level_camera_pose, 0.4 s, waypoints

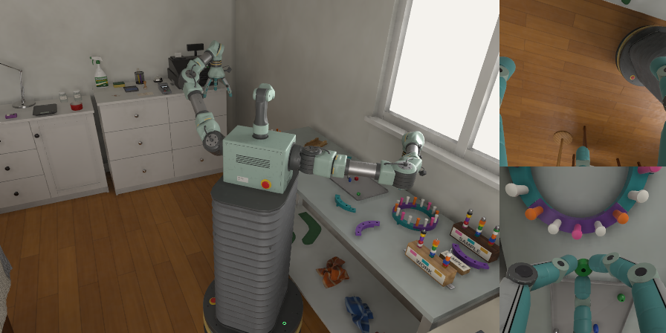R 740 920 1484, -1 100 0, -100 -1 0, 15, tips 0 -15 147, 14 8 146, -14 8 146. L -173 645 1998, 0 100 0, 94 0 -34, 142, tips 0 82 147, 71 -41 147, -71 -41 147. Base. Camera 1044, 1 49 87, 100 -2 0
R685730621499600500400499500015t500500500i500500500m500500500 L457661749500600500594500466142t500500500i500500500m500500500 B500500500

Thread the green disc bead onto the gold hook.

R695725594500600500401500516000t500503499i496498498m503498498
